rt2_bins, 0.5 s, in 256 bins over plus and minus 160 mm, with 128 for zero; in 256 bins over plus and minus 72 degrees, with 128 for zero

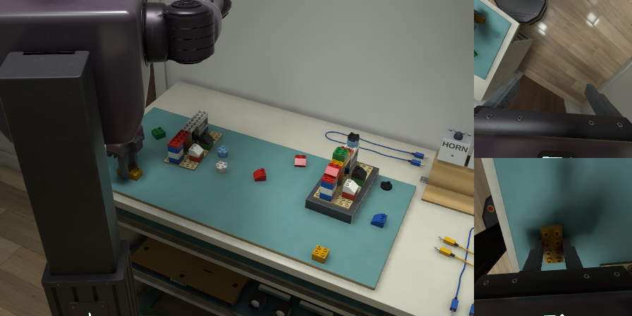R 301 -36 33, 0 0 -100, 88 -47 0, 31. L 432 354 455, 0 0 -100, 0 100 0, 110. Base. Camera -922 -262 991, 80 -5 -60, -5 -100 1

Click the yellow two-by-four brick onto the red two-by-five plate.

0 129 126 139 128 128 128 255 128 128 128 128 128 128 0 128 128 128
